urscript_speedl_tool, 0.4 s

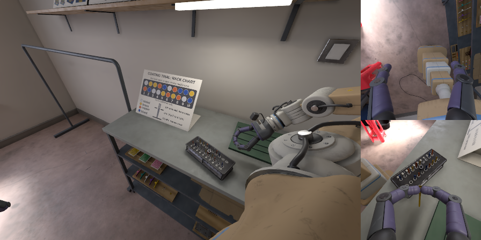R 221 402 386, -73 69 5, 7 1 100, 0, tips 0 -10 129, 0 7 130. L -393 276 52, 0 100 0, 71 0 71, 126, tips 0 75 146, 0 -74 147. Base. Head -45 36. Camera 1335, 0 59 81, 100 0 0

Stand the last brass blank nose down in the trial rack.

speedl(in_tool([0.047, -0.088, 0.033, 0.01, 1.05, -0.03]), a=5) # right
rq_move(254) # right
set_thumb([0.000, 0.000, 0.000]) # right
set_index([0.000, 0.000, 0.000]) # right
speedl(in_tool([0.000, 0.000, 0.000, 0.00, 0.00, 0.00]), a=5) # left
rq_move(0) # left
set_thumb([0.000, 0.000, 0.000]) # left
set_index([0.000, 0.000, 0.000]) # left
set_base([0.000, 0.000, 0.000])
set_head([0.00, 0.00])
